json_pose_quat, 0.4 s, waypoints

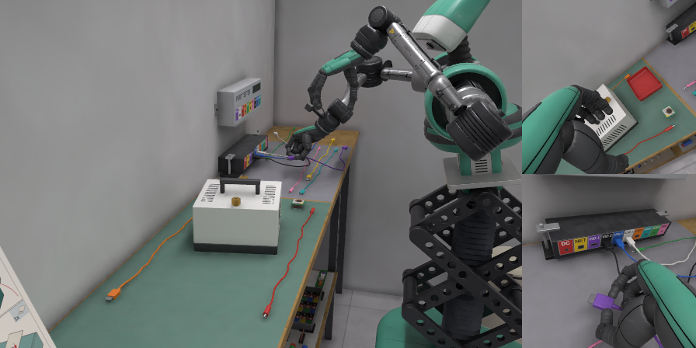R 540 -16 56, 30 33 -90, 73 -69 -1, 6, tips 18 32 106, 18 62 108, 7 44 64, -10 42 58, -22 41 52. L 373 332 308, 0 0 -100, -100 0 0, 61, tips 15 -9 125, 21 -85 126, 4 -85 125, -12 -86 122, -27 -87 110. Base. Camera 218 1621 538, 24 -92 -30, -97 -26 1
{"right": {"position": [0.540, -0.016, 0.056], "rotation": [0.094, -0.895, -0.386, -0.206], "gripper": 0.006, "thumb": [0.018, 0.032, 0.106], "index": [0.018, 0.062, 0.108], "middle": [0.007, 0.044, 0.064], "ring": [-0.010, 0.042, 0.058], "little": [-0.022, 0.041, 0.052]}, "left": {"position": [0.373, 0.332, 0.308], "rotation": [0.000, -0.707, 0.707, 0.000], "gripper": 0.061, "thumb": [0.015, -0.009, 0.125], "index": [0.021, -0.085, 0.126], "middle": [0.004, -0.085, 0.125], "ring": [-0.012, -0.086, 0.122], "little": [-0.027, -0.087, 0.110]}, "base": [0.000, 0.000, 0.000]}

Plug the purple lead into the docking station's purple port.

{"right": {"position": [0.573, -0.031, 0.056], "rotation": [0.057, -0.944, -0.249, -0.207], "gripper": 0.000, "thumb": [0.018, 0.035, 0.104], "index": [0.019, 0.057, 0.105], "middle": [0.007, 0.044, 0.063], "ring": [-0.010, 0.043, 0.057], "little": [-0.022, 0.042, 0.051]}, "left": {"index": [0.021, -0.084, 0.126], "middle": [0.004, -0.084, 0.125], "little": [-0.027, -0.087, 0.109]}}
